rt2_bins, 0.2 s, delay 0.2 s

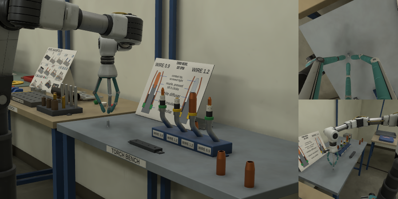R 567 43 75, 0 0 -100, 48 -88 0, 22, tips 0 -17 200, 15 9 199, -15 9 199. Base. Camera -818 -1569 482, 70 69 -17, 70 -71 1

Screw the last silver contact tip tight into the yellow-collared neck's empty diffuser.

0 128 128 127 128 128 128 223 128 128 128 128 128 128 128 128 128 128 128 128
